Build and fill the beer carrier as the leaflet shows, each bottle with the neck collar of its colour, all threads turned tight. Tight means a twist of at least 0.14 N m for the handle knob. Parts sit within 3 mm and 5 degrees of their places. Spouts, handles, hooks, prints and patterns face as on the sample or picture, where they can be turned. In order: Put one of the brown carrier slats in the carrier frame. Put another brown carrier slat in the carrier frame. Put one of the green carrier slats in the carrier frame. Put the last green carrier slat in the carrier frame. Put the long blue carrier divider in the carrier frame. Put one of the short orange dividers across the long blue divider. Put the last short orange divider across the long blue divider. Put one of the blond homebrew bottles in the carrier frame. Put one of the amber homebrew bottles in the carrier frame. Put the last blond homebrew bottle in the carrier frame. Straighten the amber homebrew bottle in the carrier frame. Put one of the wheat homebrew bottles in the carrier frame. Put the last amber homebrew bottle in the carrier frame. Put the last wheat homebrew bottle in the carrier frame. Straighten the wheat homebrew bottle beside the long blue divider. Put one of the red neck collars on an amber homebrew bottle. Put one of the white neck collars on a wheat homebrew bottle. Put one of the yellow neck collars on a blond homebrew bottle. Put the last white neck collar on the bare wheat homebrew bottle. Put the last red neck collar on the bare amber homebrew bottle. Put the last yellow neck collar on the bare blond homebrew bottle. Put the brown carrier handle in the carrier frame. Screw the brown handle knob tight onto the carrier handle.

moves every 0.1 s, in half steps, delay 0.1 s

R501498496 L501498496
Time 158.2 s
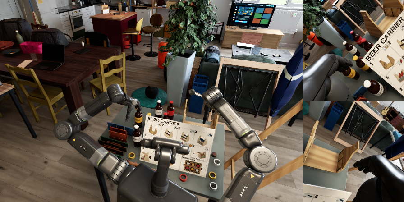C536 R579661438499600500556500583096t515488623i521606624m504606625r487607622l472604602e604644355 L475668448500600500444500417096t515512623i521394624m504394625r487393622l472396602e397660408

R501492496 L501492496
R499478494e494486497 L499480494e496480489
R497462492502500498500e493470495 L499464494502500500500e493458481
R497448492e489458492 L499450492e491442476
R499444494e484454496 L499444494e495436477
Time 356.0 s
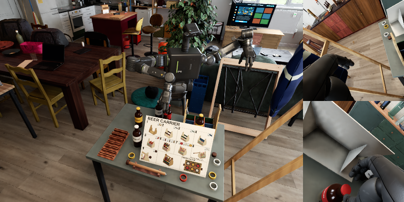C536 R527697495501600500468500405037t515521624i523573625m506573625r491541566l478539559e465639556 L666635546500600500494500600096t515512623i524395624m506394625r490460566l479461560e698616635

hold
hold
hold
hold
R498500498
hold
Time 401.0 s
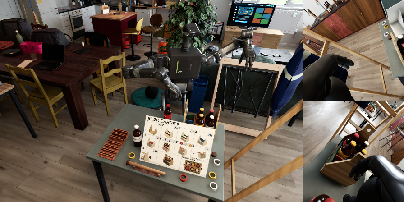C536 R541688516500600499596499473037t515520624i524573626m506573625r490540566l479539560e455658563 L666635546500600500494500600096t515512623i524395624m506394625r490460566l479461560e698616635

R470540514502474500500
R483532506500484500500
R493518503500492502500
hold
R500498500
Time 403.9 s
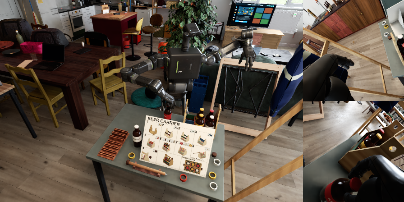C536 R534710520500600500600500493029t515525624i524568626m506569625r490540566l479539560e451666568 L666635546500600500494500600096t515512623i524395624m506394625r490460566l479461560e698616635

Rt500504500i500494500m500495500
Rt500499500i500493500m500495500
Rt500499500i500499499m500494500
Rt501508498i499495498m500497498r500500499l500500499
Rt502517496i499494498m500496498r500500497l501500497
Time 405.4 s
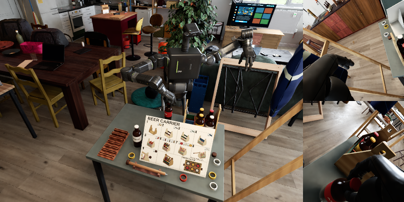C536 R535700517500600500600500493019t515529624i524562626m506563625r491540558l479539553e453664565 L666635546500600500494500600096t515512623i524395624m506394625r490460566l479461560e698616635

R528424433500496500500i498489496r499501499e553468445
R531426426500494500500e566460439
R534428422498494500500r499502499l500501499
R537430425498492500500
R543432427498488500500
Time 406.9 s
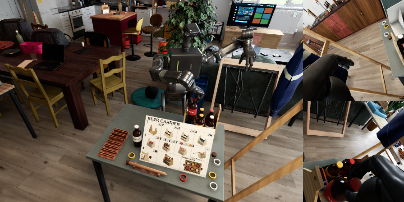C536 R572674490500600500590500544019t515529624i524562626m506563625r490542556l478541551e509648536 L666635546500600500494500600096t515512623i524395624m506394625r490460566l479461560e698616635

R498538512
R499522508
R497504504
hold
hold
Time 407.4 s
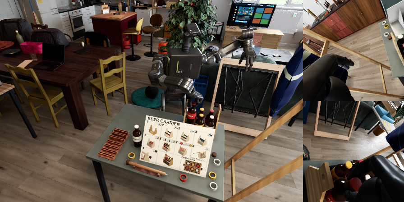C536 R573684493500600500587500550019t515529624i524562626m506563625r490542556l478541551e507654536 L666635546500600500494500600096t515512623i524395624m506394625r490460566l479461560e698616635

hold
hold
hold
R497494506
hold
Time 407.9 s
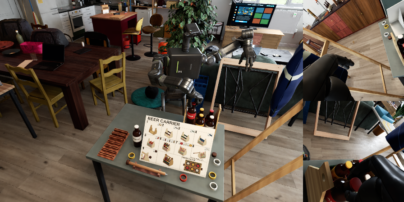C536 R572684493500600500587500550019t515529624i524562626m506563625r490542556l478541551e507654536 L666635546500600500494500600096t515512623i524395624m506394625r490460566l479461560e698616635

hold
hold
R497498504
R497502504
R497508504
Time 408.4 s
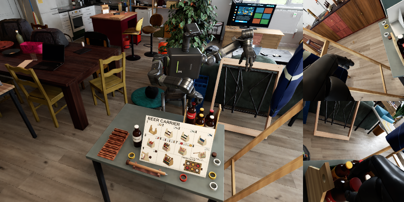C536 R572684493500600500587500550019t515529624i524562626m506563625r490542556l478541551e507654536 L666635546500600500494500600096t515512623i524395624m506394625r490460566l479461560e698616635

R497512504500500498500
R497518504
R497526504t501518494r500501500
R498542502e496518499
R498554502e494524501
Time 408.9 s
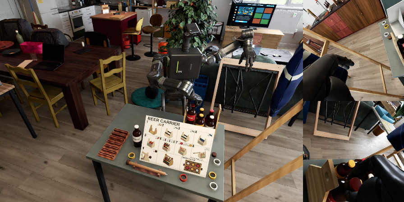C536 R572690494501600500587499550019t515529624i524562626m506563625r490542556l478541551e505658536 L666635546500600500494500600096t515512623i524395624m506394625r490460566l479461560e698616635

R497560504e494528501
R497556504
R498542502
R498524502
R500508502
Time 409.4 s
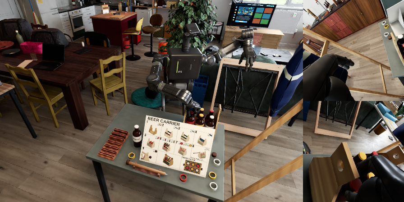C536 R572705494501600500587499550019t515529624i524562626m506563625r490543556l478541551e504665536 L666635546500600500494500600096t515512623i524395624m506394625r490460566l479461560e698616635

hold
hold
hold
R495500503t500509498i499495499m500496499
R496504501t501500500i500499500m500499500
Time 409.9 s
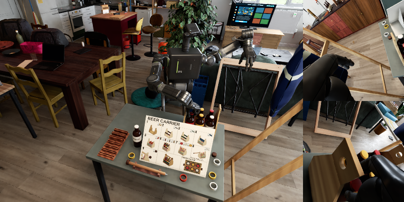C536 R573707494501600500587499550019t515529624i524562626m506563625r490543556l478541551e504666537 L666635546500600500494500600096t515512623i524395624m506394625r490460566l479461560e698616635

Rt500499500i500501500m500501500
Rt500498500i500501500m500502500
Rt500498500i500502500m500502500
Rt500498500i500503500m500503500
Rt500493500i500510499m500509499r500498503l500500502
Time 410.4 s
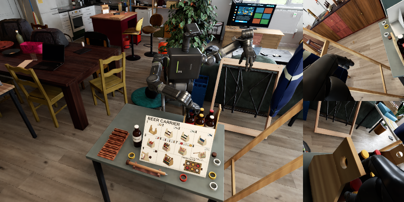C536 R573707494501600500587499550024t515526624i524565626m506565626r490543556l478541551e504666537 L666635546500600500494500600096t515512623i524395624m506394625r490460566l479461560e698616635

Rt500495500i499509499m500509499r500497504l500499503
Ri499506500m500506500r500498507l501498506
R498494502i500501500m500501500l500499504
R500476502r500500504
R498454502m500499500r500500502l500500502
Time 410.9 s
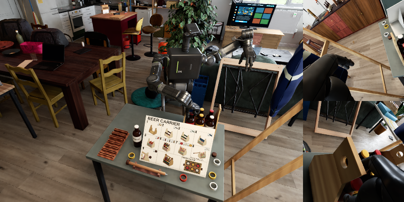C536 R572707494501600500587499550038t515521624i524573626m506574625r490540563l478540556e504666537 L666635546500600500494500600096t515512623i524395624m506394625r490460566l479461560e698616635

R488444496500510500500r500500502
R473448488500520500500r500500502
R449460476500530500500l501500502
R430474470500534500500e441484514
R414482469500538500500
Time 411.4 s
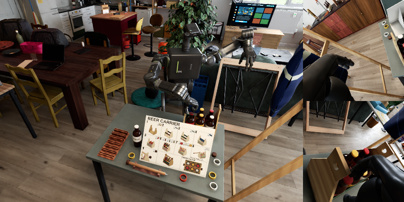C536 R565695490500600500594500535037t515521624i524573625m506573625r490540566l479539559e499661537 L666635546500600500494500600096t515512623i524395624m506394625r490460566l479461560e698616635

R403482472500538500500
R402484482500536500500
R401486488500538500500
R400486493500538500500e419494543
R397488497500538500500e423494545
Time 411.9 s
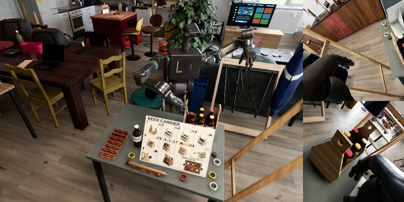C536 R541692484500600500600500502037t515521624i524573625m506573625r490540566l479539559e480660544 L666635546500600500494500600096t515512623i524395624m506394625r490460566l479461560e698616635

R395488499500538500500e426496550
R397490499500538500500e435496547
R397490497500536500500e443494546
R399492497500536500500e449496545
R397492497500538500500e453494544
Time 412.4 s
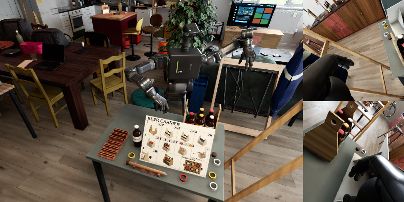C536 R514689484501600500595499468037t515521624i524573625m506573625r490540566l479539559e462659556 L666635546500600500494500600096t515512623i524395624m506394625r490460566l479461560e698616635

R398494495500538500500
R402494494500538500500
R409500489500538500500
R416504478500538502500
R430508466500536502500
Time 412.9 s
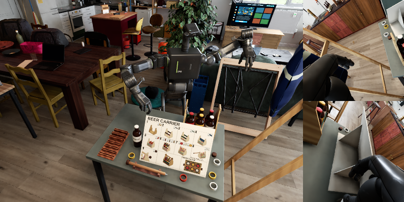C536 R488688482501600500578499437037t515521624i524573625m506573625r490540566l479539559e452658567 L666635546500600500494500600096t515512623i524395624m506394625r490460566l479461560e698616635

R447514448500538500500
R463520434500538500500
R480526428500536502500e532494464
R491528436500532502500e534498461
R497524453500524502500e528504474
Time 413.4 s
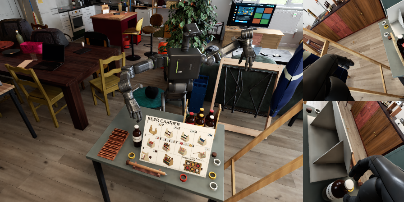C536 R477693468501600500555500417037t515521624i524573625m506573625r490540566l479539559e455658562 L666635546500600500494500600096t515512623i524395624m506394625r490460566l479461560e698616635

R500520472498516502500e514502484
R502512488498508502500e505502495
hold
hold
R500500502500500500500
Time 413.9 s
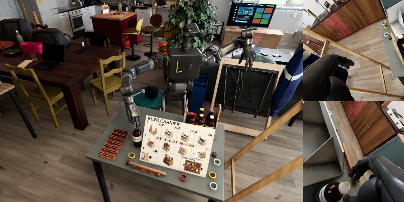C536 R477697461500600500544500410037t515521624i524573625m506573625r490540566l479539559e459658558 L666635546500600500494500600096t515512623i524395624m506394625r490460566l479461560e698616635

R500502502
R502514500
R502530500
R502540500502500500500
R502544500
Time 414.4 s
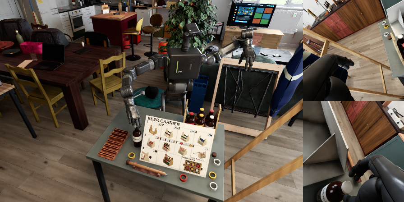C536 R477702461500600500544500410037t515521624i524573625m506573625r490540566l479539559e459660559 L666635546500600500494500600096t515512623i524395624m506394625r490460566l479461560e698616635

R502538500
R502530502
hold
R500504500
hold
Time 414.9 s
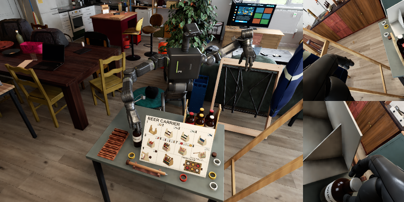C536 R477710461500600501544501410037t515521624i524573625m506573625r490540566l479539559e459664559 L666635546500600500494500600096t515512623i524395624m506394625r490460566l479461560e698616635

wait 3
R502498500
hold
R502498500
hold
hold
Rt500505500i500495500m500495500
hold
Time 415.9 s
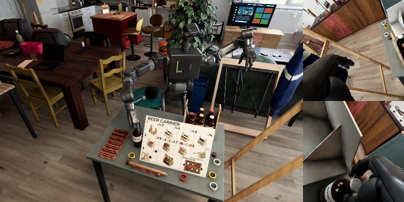C536 R477710461500600501544501410037t515521624i524573625m506573625r490540566l479539559e460664558 L666635546500600500494500600096t515512623i524395624m506394625r490460566l479461560e698616635

Rt500505500i500495500m500495500
Rt500505500i500495500m500495500
Rt500499500i500495500m500495500
Rt500499500i500495500m500495500
Ri500495500m500495500
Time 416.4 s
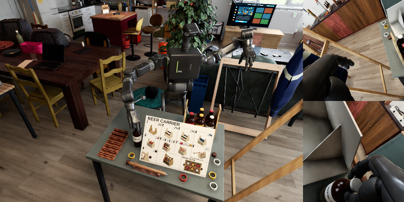C536 R477710461500600501544501410025t515526625i524565625m506565625r490540566l479539559e460664558 L666635546500600500494500600096t515512623i524395624m506394625r490460566l479461560e698616635

Ri500495500m500495500
Ri500494500m500500499
Rt500502500i499498500m500499500
Rt501510498i499497499m500497499r500500499l500500499
Rt501516497i498495498m499493498r500500497l500500497
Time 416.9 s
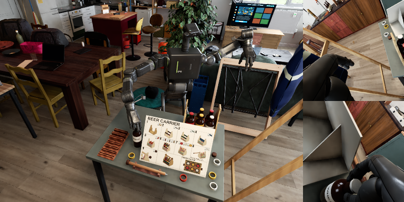C536 R477710461500600501544501410022t515524625i524560626m507562625r490540566l479539559e460664558 L666635546500600500494500600096t515512623i524395624m506394625r490460566l479461560e698616635

Rt502515496i499494497
Rt501515496i499492497m499491496r500500497
R500496502t501514497m500491497r500500497l501501498
R500488502t501513497l501501498
R500470502r500500497l501501498
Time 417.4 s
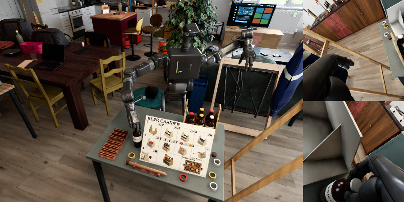C536 R477710461500600501544501410019t515527624i524560625m506561625r490540562l479540556e460664558 L666635546500600500494500600096t515512623i524395624m506394625r490460566l479461560e698616635

R501444504498496500500t501516496r500500497l500500498
R503420508498490500500t501518495i498492497m500491495l500500498
R505404519500482500500t502519494i498491497m500489495r500501497l500500498
R508402527500474500500t502520494l500501498e498458502
R515406537500466500500
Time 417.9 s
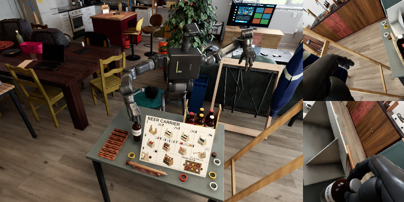C536 R478693464500600501552501415019t515527624i524559625m507561626r490541558l479541553e459659558 L665635546500600500494500600096t515512623i524395624m506394625r490460566l479461560e698616635

R524418542500462500500m499489495r500501499l500501499
R535424548500460498500
R547432549500460498500
R560438549500458500500t501519494r499501499
R572444549502460500500
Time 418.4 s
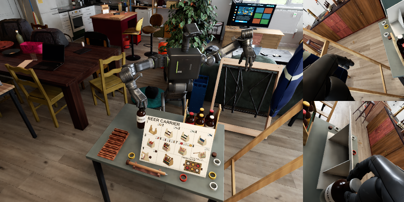C536 R486674475500600500578500438019t515527624i524560625m506561626r490542557l478542551e458652560 L665635546500600500494500600096t515512623i524395624m506394625r490460566l479461560e698616635

R584448547502460500500
R590452546500460500500e516482488
R594456546500460500500e521480483
R592456546502462498500e527484482
R595454544502462498500e536482475
